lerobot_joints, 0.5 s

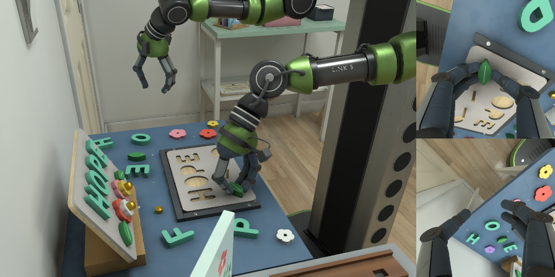R joints 3 -10 107 -28 -67 -133, 447 -291 882, 0 0 -100, -69 72 0, 50, tips 0 -34 145, 12 33 147, -12 33 147. L joints -25 -14 95 -29 -50 -132, 399 118 790, 0 0 -100, 98 19 0, 15, tips 0 16 145, 12 -17 146, -12 -16 146. Torso joints 738. Base. Camera 709 667 1268, -35 -79 -50, -91 41 0
{"right_j1.pos": 3.5, "right_j2.pos": -10.0, "right_j3.pos": 106.5, "right_j4.pos": -28.2, "right_j5.pos": -67.3, "right_j6.pos": -133.0, "right_grip.pos": 40, "right_thumb_x.pos": 0.0, "right_thumb_y.pos": -34.0, "right_thumb_z.pos": 145.4, "right_index_x.pos": 11.5, "right_index_y.pos": 33.4, "right_index_z.pos": 146.6, "right_middle_x.pos": -11.5, "right_middle_y.pos": 33.4, "right_middle_z.pos": 146.6, "left_j1.pos": -25.0, "left_j2.pos": -14.3, "left_j3.pos": 94.7, "left_j4.pos": -29.2, "left_j5.pos": -50.2, "left_j6.pos": -131.5, "left_grip.pos": 12, "left_thumb_x.pos": 0.0, "left_thumb_y.pos": 16.1, "left_thumb_z.pos": 144.7, "left_index_x.pos": 11.5, "left_index_y.pos": -16.6, "left_index_z.pos": 146.4, "left_middle_x.pos": -11.5, "left_middle_y.pos": -16.2, "left_middle_z.pos": 146.3, "t1.pos": 738.4, "forward.pos": 0.0, "left.pos": 0.0, "turn_left.pos": 0.0}

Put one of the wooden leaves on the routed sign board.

{"right_j1.pos": 3.5, "right_j2.pos": -10.0, "right_j3.pos": 106.5, "right_j4.pos": -28.2, "right_j5.pos": -67.3, "right_j6.pos": -133.1, "right_grip.pos": 40, "right_thumb_x.pos": 0.0, "right_thumb_y.pos": -34.3, "right_thumb_z.pos": 145.4, "right_index_x.pos": 11.5, "right_index_y.pos": 33.7, "right_index_z.pos": 146.7, "right_middle_x.pos": -11.5, "right_middle_y.pos": 33.7, "right_middle_z.pos": 146.7, "left_j1.pos": -25.0, "left_j2.pos": -14.2, "left_j3.pos": 94.3, "left_j4.pos": -29.4, "left_j5.pos": -50.0, "left_j6.pos": -131.3, "left_grip.pos": 1, "left_thumb_x.pos": 0.0, "left_thumb_y.pos": 13.2, "left_thumb_z.pos": 143.6, "left_index_x.pos": 11.5, "left_index_y.pos": -13.5, "left_index_z.pos": 145.3, "left_middle_x.pos": -11.5, "left_middle_y.pos": -13.1, "left_middle_z.pos": 145.1, "t1.pos": 738.3, "forward.pos": 0.1, "left.pos": -0.1, "turn_left.pos": 0.0}
